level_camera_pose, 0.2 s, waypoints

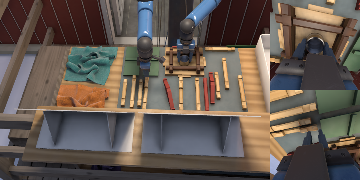R -27 1279 992, 0 100 0, 10 0 99, 23. L 190 1306 1100, -1 99 -15, -100 0 8, 55. Base. Camera 1366, -6 82 57, 100 7 0
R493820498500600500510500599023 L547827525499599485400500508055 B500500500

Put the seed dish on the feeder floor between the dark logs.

L547826525499599485400500508045
